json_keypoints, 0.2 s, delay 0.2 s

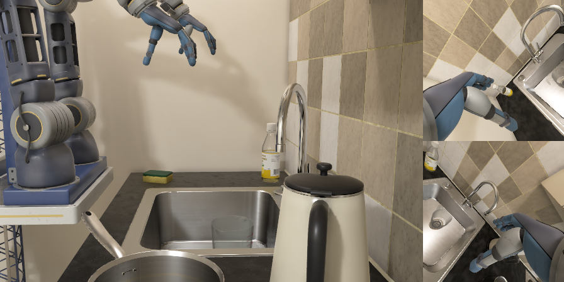R 533 -267 581, 0 0 -100, 100 0 0, 81, tips 13 -10 103, 18 89 104, 3 90 105, -11 90 102. L 596 131 627, 0 0 -100, -100 0 0, 81, tips 13 10 103, 18 -89 104, 3 -89 105, -11 -90 102. Camera 591 -1187 546, 4 99 -16, 100 -4 0
{"right": {"points": [532.9, -267.2, 700.8, 482.5, -267.2, 580.8, 583.1, -267.2, 580.7], "thumb": [12.5, -10.3, 103.3], "index": [17.8, 89.0, 104.3], "middle": [3.3, 89.6, 105.3], "ring": [-10.6, 89.9, 102.2]}, "left": {"points": [595.9, 131.4, 746.9, 545.5, 131.4, 627.0, 646.1, 131.4, 626.9], "thumb": [12.6, 10.3, 103.3], "index": [17.8, -89.0, 104.3], "middle": [3.4, -89.5, 105.3], "ring": [-10.6, -90.1, 102.1]}}

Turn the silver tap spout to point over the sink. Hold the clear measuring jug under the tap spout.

{"right": {"points": [537.4, -270.1, 696.2, 495.5, -267.9, 576.2, 578.9, -267.9, 576.1], "thumb": [12.5, 1.7, 104.3], "index": [17.8, 74.7, 105.4], "middle": [3.3, 77.6, 105.3], "ring": [-10.6, 77.9, 102.2]}, "left": {"points": [597.4, 127.5, 737.1, 555.2, 129.3, 617.2, 638.9, 125.7, 617.0], "thumb": [12.6, -0.7, 104.3], "index": [17.8, -74.7, 105.4], "middle": [3.4, -77.5, 105.3], "ring": [-10.6, -78.1, 102.1]}}
